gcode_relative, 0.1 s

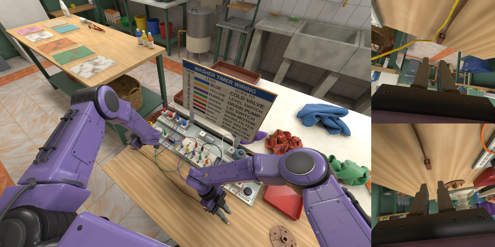R 308 -83 74, -23 -66 -71, 94 -35 2, 21. L 501 463 74, 9 75 -66, -99 9 -4, 21. Base. Camera 124 25 800, 62 21 -76, 32 -95 0

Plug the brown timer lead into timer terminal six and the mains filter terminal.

T1 G91 G1 X-0.8 Y0.2 Z-0.5 A-0.1 B0.1 C0.3 S20.7
T2 G91 G1 X-0.3 Y0.2 Z-0.7 A0.2 B0.3 C-0.3 S20.7
